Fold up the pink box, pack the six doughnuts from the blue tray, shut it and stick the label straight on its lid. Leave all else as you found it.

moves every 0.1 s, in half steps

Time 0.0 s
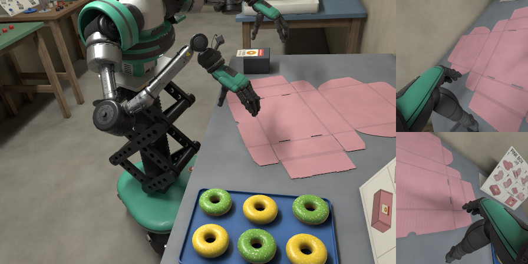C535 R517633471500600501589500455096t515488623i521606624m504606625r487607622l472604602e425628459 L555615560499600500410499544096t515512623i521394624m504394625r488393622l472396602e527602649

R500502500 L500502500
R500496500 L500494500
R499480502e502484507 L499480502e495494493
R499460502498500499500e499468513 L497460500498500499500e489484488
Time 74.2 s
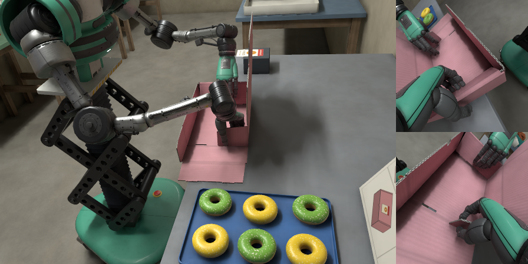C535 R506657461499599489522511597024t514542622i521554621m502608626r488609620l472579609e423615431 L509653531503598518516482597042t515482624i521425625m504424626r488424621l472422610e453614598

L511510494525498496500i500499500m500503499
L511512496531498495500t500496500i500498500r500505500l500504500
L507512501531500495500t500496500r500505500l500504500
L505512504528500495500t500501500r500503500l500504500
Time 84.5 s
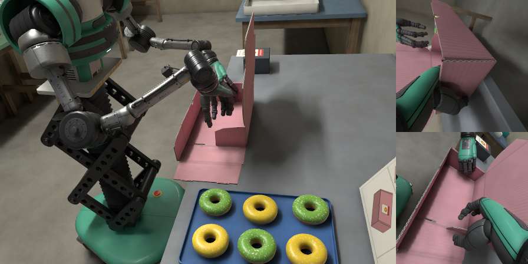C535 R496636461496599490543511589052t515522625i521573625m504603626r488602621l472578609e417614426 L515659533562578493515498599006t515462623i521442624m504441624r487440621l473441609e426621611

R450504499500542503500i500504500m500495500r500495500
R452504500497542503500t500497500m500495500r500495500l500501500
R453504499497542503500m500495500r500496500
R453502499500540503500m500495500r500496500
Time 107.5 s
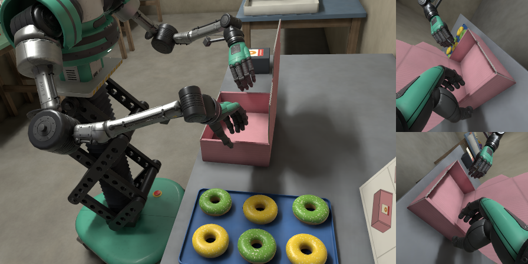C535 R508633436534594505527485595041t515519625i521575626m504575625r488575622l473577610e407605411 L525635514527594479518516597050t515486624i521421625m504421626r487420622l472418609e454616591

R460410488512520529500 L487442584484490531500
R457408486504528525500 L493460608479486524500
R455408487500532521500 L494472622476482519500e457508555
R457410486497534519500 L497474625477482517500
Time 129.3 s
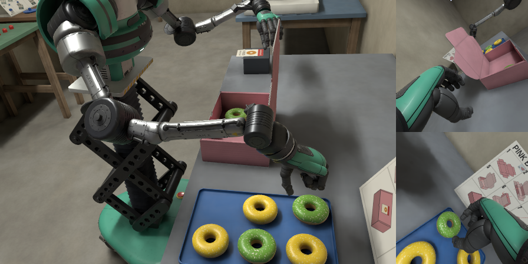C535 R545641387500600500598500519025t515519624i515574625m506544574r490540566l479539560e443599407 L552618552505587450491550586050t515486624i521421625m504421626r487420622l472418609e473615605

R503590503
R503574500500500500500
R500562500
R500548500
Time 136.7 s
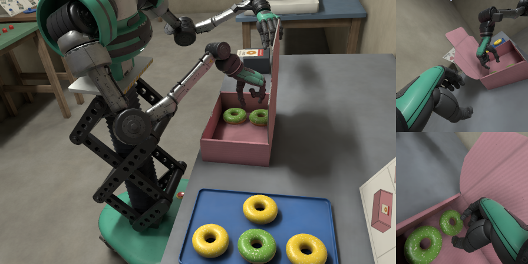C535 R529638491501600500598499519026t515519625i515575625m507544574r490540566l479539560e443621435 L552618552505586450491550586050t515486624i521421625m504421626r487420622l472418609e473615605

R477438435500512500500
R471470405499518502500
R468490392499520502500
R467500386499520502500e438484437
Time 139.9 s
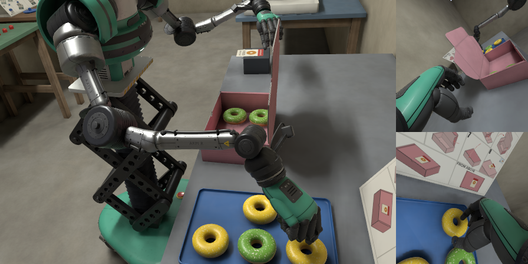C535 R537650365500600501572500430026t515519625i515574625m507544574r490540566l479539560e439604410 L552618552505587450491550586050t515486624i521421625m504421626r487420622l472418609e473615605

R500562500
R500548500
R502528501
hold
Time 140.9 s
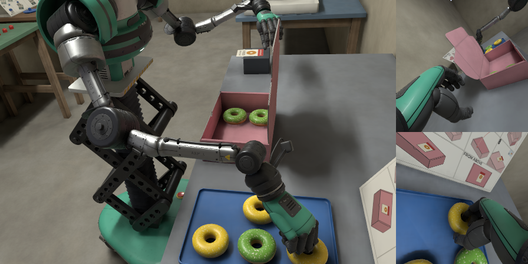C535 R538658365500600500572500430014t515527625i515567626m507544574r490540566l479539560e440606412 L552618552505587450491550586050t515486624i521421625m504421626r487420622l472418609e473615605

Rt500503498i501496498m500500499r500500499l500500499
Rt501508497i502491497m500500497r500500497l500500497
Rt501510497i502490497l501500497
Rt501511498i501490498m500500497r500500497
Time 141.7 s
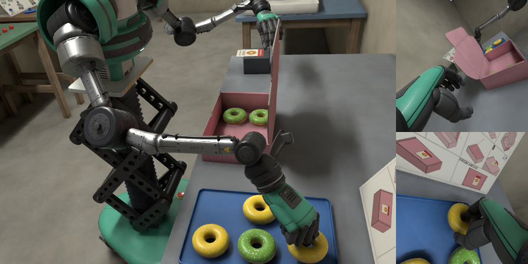C535 R537650365500600500572500430012t515528624i515566625m507544568r491540560l479540555e439605410 L552618552505587450491550586050t515486624i521421625m504421626r487420622l472418609e473615605

R486416525500492500500t501511497i501489497m500500497r500501497l500500498
R472430550500486500500
R458454575500480500500m500500497l500501498e438502480
R451474592502476501500t501510498i502489497r499501499
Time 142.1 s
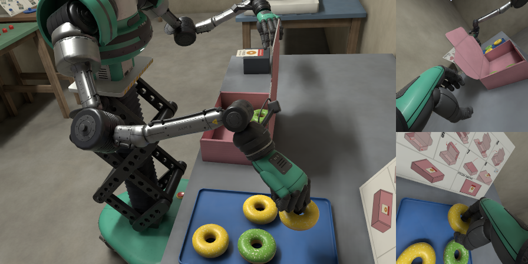C535 R532635374501600499577499436011t515529624i515565625m507544565r491541557l479540553e431604407 L552618552505587450491550586050t515486624i521421625m504421626r487420622l472418609e473615605

R447488600500472503500
R444494603502472501500
R444496603502472501500m500501499r500501499l500501499
R444496603502472501500
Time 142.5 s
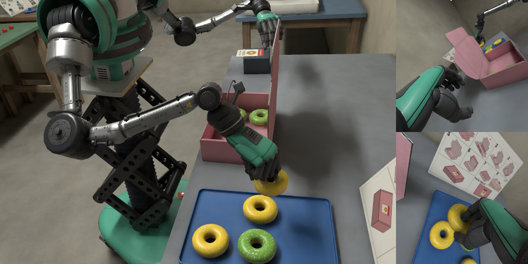C535 R521633394501600499588499452011t515529624i515565625m507544563r490542557l478541551e416606405 L552618552505586450491550586050t515486624i521421625m504421626r487420622l472418609e473615605

R447494605502472501500
R450494605502472501500
R466496608502470501500
R484500612502470501500
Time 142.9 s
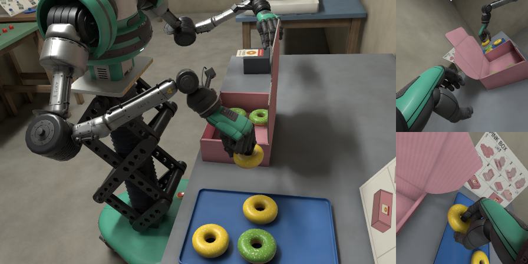C535 R512631415501600499595499470011t515530624i515565625m507545562r490543556l478542551e407606406 L552618552505586450491550586050t515486624i521421625m504421626r487420622l472418609e473615605

R506502614502470501500
R520502614502470501500
R527502612502470501500
R530502611502470501500
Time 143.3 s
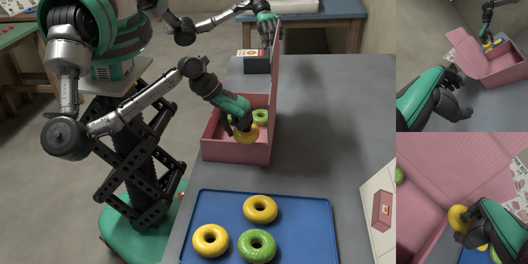C535 R514631438500600499600500490010t515530624i515564625m507545562r490543556l478542551e415609409 L552618552505587450491550586050t515486624i521421625m504421626r487420622l472418609e473615605

R530500611503472500500
R528500613503472500500
R527510606501472498500
R529530597500474500500
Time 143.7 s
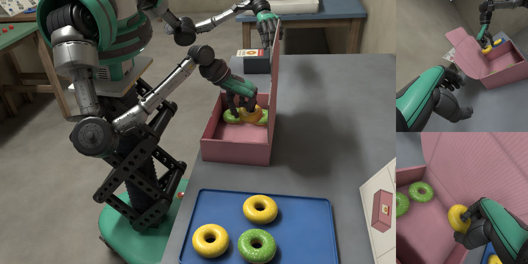C535 R520631460500600499599500510010t515530624i516564625m507545562r490543556l478542551e428615416 L552618552505587450491550586050t515486624i521421625m504421626r487420622l472418609e473615605

R530556572500482500500
R527582542
R518596516501498498500
R510592504
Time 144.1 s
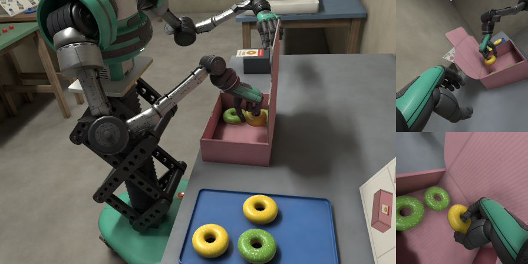C535 R525645471499600499598501519010t515530624i516564625m507545562r490543556l478542551e432619422 L552618552505587450491550586050t515486624i521421625m504421626r487420622l472418609e473615605

R506574500501500498500
R501554498
R498534499
R498518499
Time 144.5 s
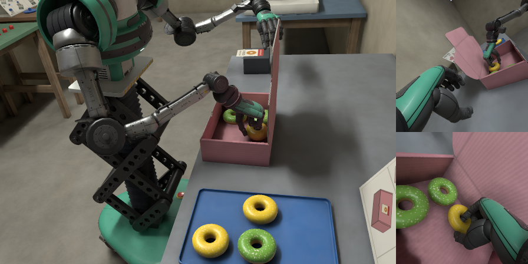C535 R526657471500600500598500519010t515530624i516564625m507545562r490543556l478542551e429620424 L552618552505587450491550586050t515486624i521421625m504421626r487420622l472418609e473615605

hold
hold
hold
Rt501505499i500495499
Rt500499500i500500501
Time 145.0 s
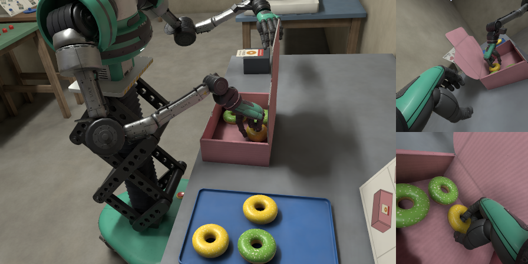C535 R526657471500600500598500519010t515530624i515564625m507545562r490543556l478542551e429620424 L552618552505587450491550586050t515486624i521421625m504421626r487420622l472418609e473615605

Ri500501500
Rt500498500i500501500
Rt500498500i500502499
Rt500497500i500503500
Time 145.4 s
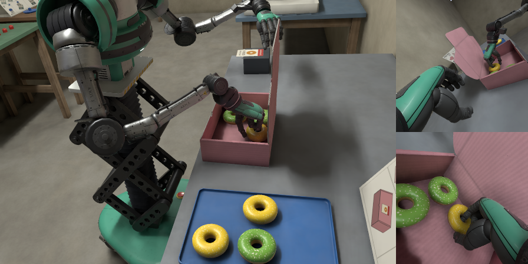C535 R526657471500600500598500519014t515527624i515567625m507545562r490543556l478542551e429620424 L552618552505587450491550586050t515486624i521421625m504421626r487420622l472418609e473615605

Rt500492500i500508500m500499504r500500503l500499503
Rm500498507r500499504
Rm499499508r500498507l501498506
Rm499500506
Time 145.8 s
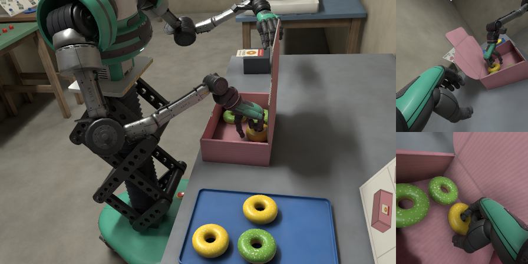C535 R526657471500600500598500519024t515520624i515574625m507543569r490541560l478540555e429620424 L552618552505587450491550586050t515486624i521421625m504421626r487420622l472418609e473615605

Rm500500505r500500503l500500503
Rm500500503r500500502l500500502
R499484502r500500502l500500502
R496450502
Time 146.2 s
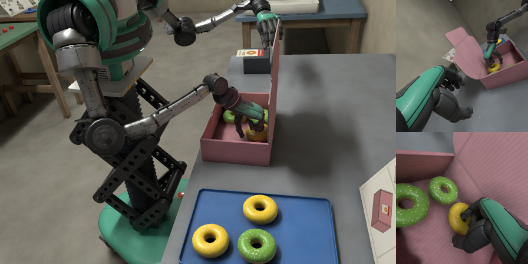C535 R526656471500600500598500519025t515519624i515575625m506543574r490541565l478539558e429620424 L552618552505587450491550586050t515486624i521421625m504421626r487420622l472418609e473615605

R493418502r500500502
R492402501
R486406482
R476426452
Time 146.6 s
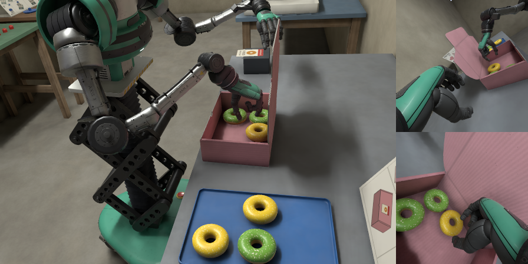C535 R524638470501600500598500519025t515519624i515575625m506543574r490541566l478539559e432618421 L552618552505586450491550586050t515486624i521421625m504421626r487420622l472418609e473615605

R465454421
R458482402
R458496394
R458502391
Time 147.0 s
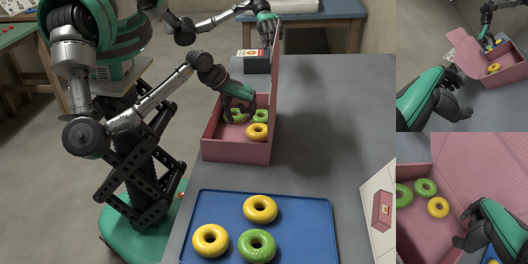C535 R517632452500600500598500519025t515519624i515575625m506543574r490541566l478539559e421611410 L552618552505586450491550586050t515486624i521421625m504421626r487420622l472418609e473615605

R459502389
R458502391
R462502392
R467502389
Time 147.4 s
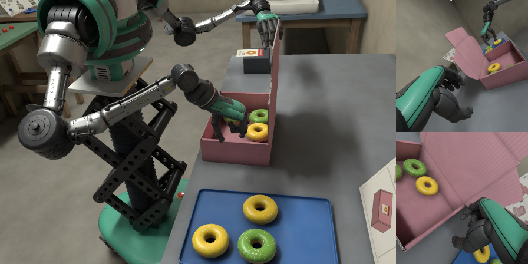C535 R508632430500600500598500518025t515519624i515575625m506543574r490541566l478539559e405599402 L552618552505586450491550586050t515486624i521421625m504421626r487420622l472418609e473615605

R483502386499498502500
R503502385
R520502387
R533502387
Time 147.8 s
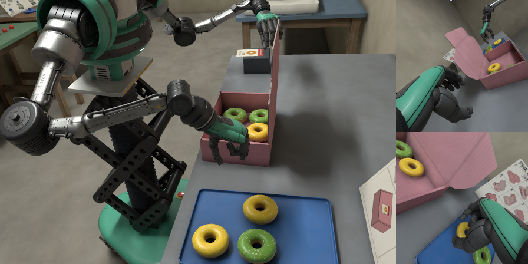C535 R508632407500600500598500519025t515519624i515575625m506543574r490541566l478539559e401594399 L552618552505586450491550586050t515486624i521421625m504421626r487420622l472418609e473615605

R538512400
R537528421500502500500
R528532450
R514520478
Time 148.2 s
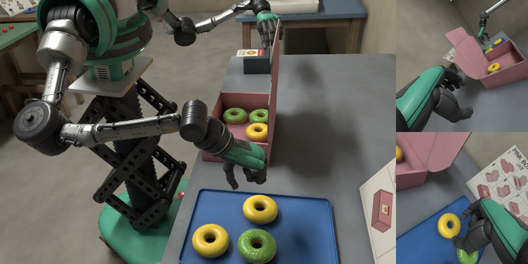C535 R515636390500600500598500519025t515519624i515575625m506543574r490541566l478539559e410594398 L552618552505587450491550586050t515486624i521421625m504421626r487420622l472418609e473615605

hold
hold
hold
R500540503
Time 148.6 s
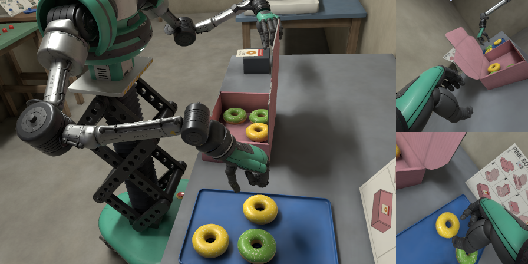C535 R516637389500600500598500519025t515519624i515575625m506543574r490541566l478539559e410595398 L552618552505587450491550586050t515486624i521421625m504421626r487420622l472418609e473615605

R500576503
R499590504
R500574500
R499562502
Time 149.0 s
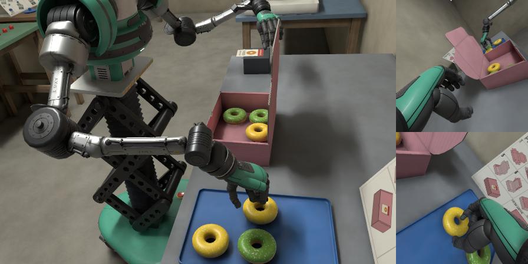C535 R516651390500600500598500519025t515519624i515575625m506543574r490541566l478539559e411600401 L552618552505587450491550586050t515486624i521421625m504421626r487420622l472418609e473615605

R499548502
R499528502
R498512499
hold
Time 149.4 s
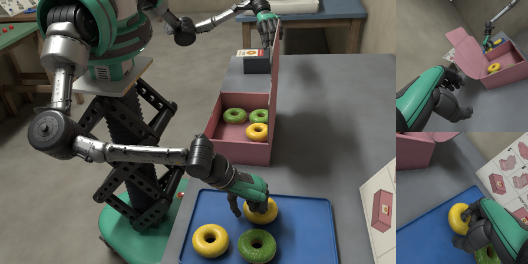C535 R515658390500600500598500519025t515519624i515575625m506543574r490541566l478539559e411602403 L552618552505587450491550586050t515486624i521421625m504421626r487420622l472418609e473615605

hold
hold
Rt500505500i500495500
Rt500511500i500489500
Rt500511500i500488500
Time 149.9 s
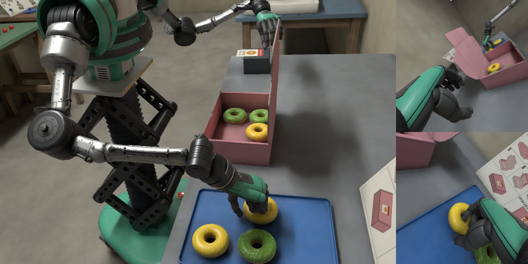C535 R515658390500600500598500519015t515526624i515568626m506543574r490541566l478539559e411602403 L552618552505587450491550586050t515486624i521421625m504421626r487420622l472418609e473615605

Rt500510500i500490500
Rt500501499i500497499r500500499
Rt501506498i502493497m500500498r500500497l501500498
Rt501509497i502490496m500500497
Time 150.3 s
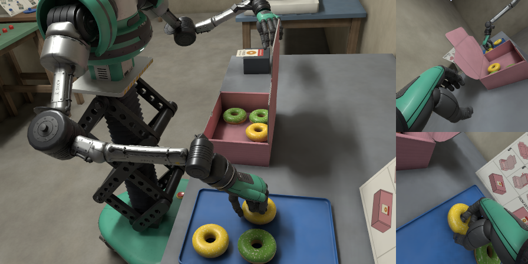C535 R515658390500600500598500519012t515527624i516565625m506544573r490541565l479540558e411602403 L552618552505587450491550586050t515486624i521421625m504421626r487420622l472418609e473615605

Rm500500497r500500497l501500497
Rt501511497i501490497m500500497r500500497
Ri501490498m500500497r500500497l500500498
R500484500m500500497r500500497l500500498
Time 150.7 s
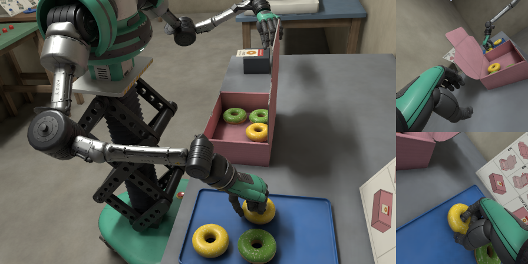C535 R515658390500600500598500519011t515529624i516565625m506544569r490540561l479540555e411602403 L552618552505587450491550586050t515486624i521421625m504421626r487420622l472418609e473615605

R500452500m500500497r500500497l500500498
R500424500
R499408502t501509498m500500497r500501497l500501498
R492408515
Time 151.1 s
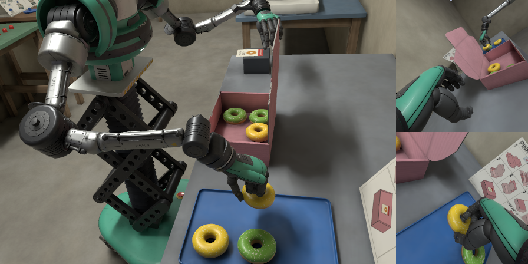C535 R515642390500600500598500519010t515529624i516564625m506544565r490541558l479540553e410597400 L552618552505587450491550586050t515486624i521421625m504421626r487420622l472418609e473615605

R479416532
R467440562i501490497m500501498r499501499l500501499
R462468589e458492503
R464492610
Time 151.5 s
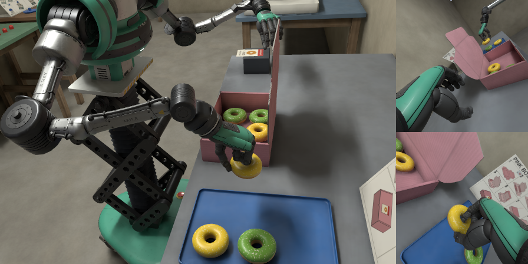C535 R509631404500600500598500518010t515529624i515564625m506545563r490542557l478541552e403592398 L552618552505587450491550586050t515486624i521421625m504421626r487420622l472418609e473615605

R472502617r500501499l500501499
R490502617
R512502614
R531502613t501510498i501490497
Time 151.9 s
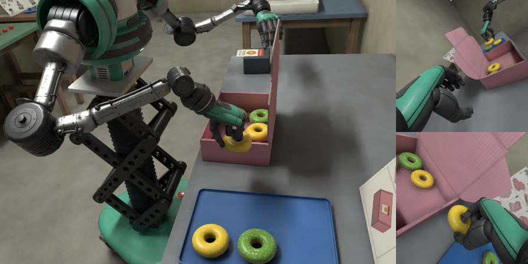C535 R508631427500600500598500518010t515530624i515564625m506545563r490543556l478542551e403595399 L552618552505587450491550586050t515486624i521421625m504421626r487420622l472418609e473615605

R541502611e574554525
R544508608
R545520601
R539546574
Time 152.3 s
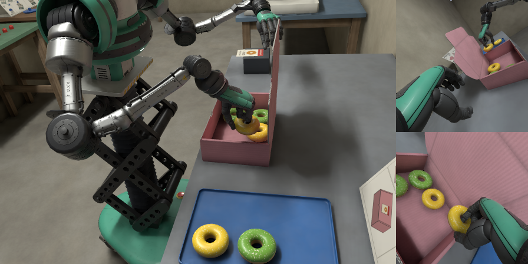C535 R517633448499600500598501519009t515530624i515564625m507545563r490543556l478542551e418606406 L552618552505587450491550586050t515486624i521421625m504421626r487420622l472418609e473615605

R531578535
R519598503
R509598492
R504580493
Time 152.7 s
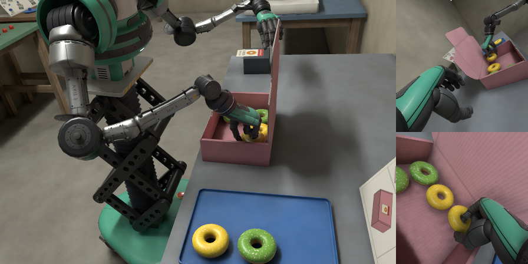C535 R521651450499600500598501519009t515530624i515564625m507545563r490543556l478542551e420612412 L552618552505587450491550586050t515486624i521421625m504421626r487420622l472418609e473615605

R501560496
R498536499
R498518499
hold
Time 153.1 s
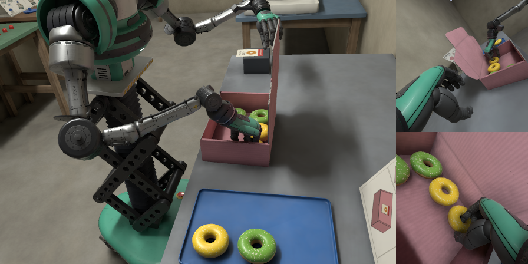C535 R521657450500600500598500519009t515530624i515564625m507545563r490543556l478542551e418614413 L552618552505586450491550586050t515486624i521421625m504421626r487420622l472418609e473615605

hold
hold
Rt500504499i501495499
Rt500499500i500500501
Ri500501500
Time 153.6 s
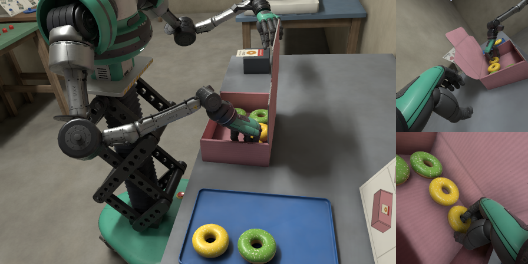C535 R521657450500600500598500519011t515529624i515565626m506545563r490543556l478542551e418614413 L552618552505586450491550586050t515486624i521421625m504421626r487420622l472418609e473615605

Rt500498500i500501500
Rt500498500i500502499
Rt500497500i500503500
Rt500492500i500508500m500499504r500500503l501498503
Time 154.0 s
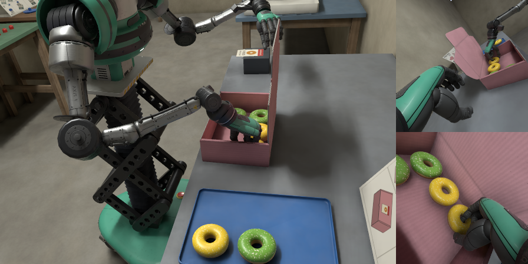C535 R521657450500600500598500519015t515526624i515568625m506545563r490543556l478542551e418614413 L552618552505586450491550586050t515486624i521421625m504421626r487420622l472418609e473615605

Rm500498507r500499504l500498503
Rt500494500m500498507r500498507l500498506
Ri500502500m500500506l500499505
Ri500502500m500501504r500500504l501498507
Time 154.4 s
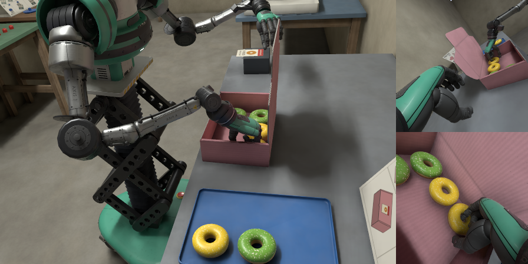C535 R521657450500600500598500519024t515519624i515574625m506543572r490541563l478540557e418614413 L552618552505587450491550586050t515486624i521421625m504421626r487420622l472418609e473615605

Ri500501500m500501503r500500502l501499507
R498486499r500500502l500500506
R496454499
R494422500l500500503
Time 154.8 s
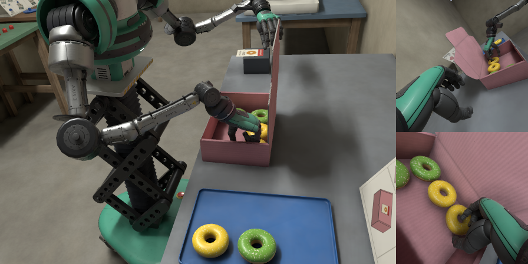C535 R520651450500600500598500519025t515519624i515574625m506544574r490541566l479539564e418613412 L552618552505587450491550586050t515486624i521421625m504421626r487420622l472418609e473615605

R493404502l501499500
R485408490500498500500l501499498
R476422463500494500500l501499497
R466450436502490501500l500500498
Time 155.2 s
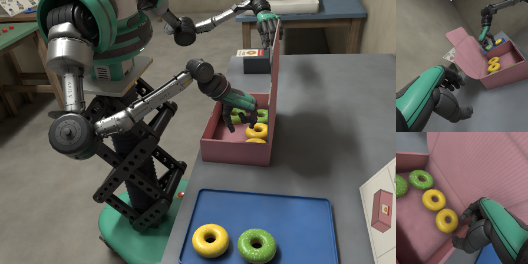C535 R517634446501600499598500521025t515519624i515574625m506544574r490541566l479538562e419607407 L552618552505586450491550586050t515486624i521421625m504421626r487420622l472418609e473615605

R458478412502486501500l500500498
R454496401502484501500
R454502398499484502500e430434468
R465502397499484502500l500501499
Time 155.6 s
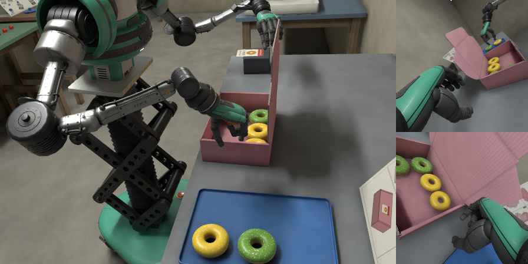C535 R508632426500600500595500531025t515519624i515574625m506544574r490541566l479538561e405594398 L552618552505586450491550586050t515486624i521421625m504421626r487420622l472418609e473615605

R481502395500486500500
R502502392500490500500
R519502391500492500500
R523502389499492502500
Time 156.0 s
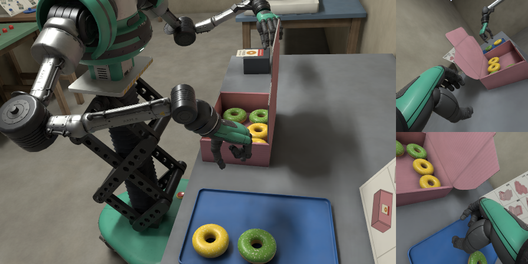C535 R509632404501600500592499538025t515519624i515574625m506544574r490541566l479539560e403589396 L552618552505586450491550586050t515486624i521421625m504421626r487420622l472418609e473615605

R513506391499492502500
R491512396499490502500
R461518405500486500500
R445518414500484500500
